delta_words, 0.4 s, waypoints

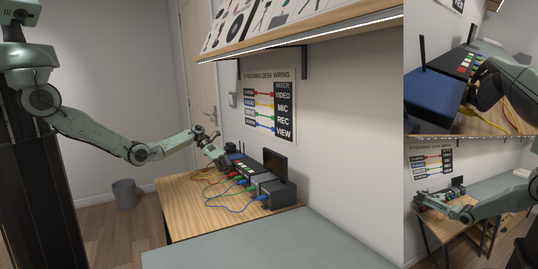R 86 471 1098, 40 91 -12, 25 -23 -94, 0, tips 20 48 128, 23 78 131, 8 54 76, -13 51 68. Base. Camera 504, -2 24 97, 100 10 0

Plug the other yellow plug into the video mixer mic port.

R left 12 up 1 near 4 open 8t501490501i500501500m500499507r500499506 B500500500
